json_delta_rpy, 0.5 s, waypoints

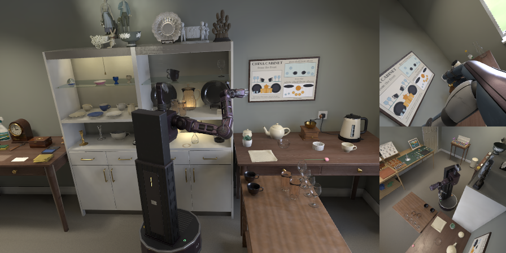R 411 -466 1345, 95 28 -13, 28 -96 -2, 81, tips 13 -9 104, 18 88 105, 3 88 106, -11 88 102, -23 85 87. Base. Camera -1435 -1069 1790, 81 46 -35, 48 -88 -6

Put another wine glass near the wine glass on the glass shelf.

{"arm": {"position": {"x": -0.4, "y": -0.1, "z": 0.1}, "middle": {"middle_x": 0.0, "middle_y": 0.2, "middle_z": 0.0}, "ring": {"ring_x": 0.0, "ring_y": 0.4, "ring_z": 0.0}, "little": {"little_x": -0.2, "little_y": 1.1, "little_z": -0.7}}, "base": {"forward": -30.1, "left": -125.2, "turn_left": -6.8}}
